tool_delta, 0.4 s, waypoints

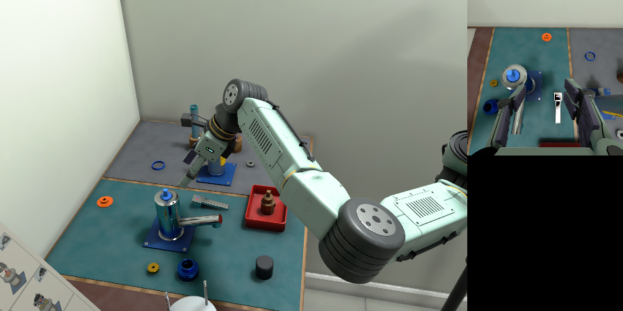R -105 609 731, -52 85 10, 18 0 98, 68. Camera 1583, 0 61 79, 100 0 0

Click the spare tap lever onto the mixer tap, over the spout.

R439542564500505500500
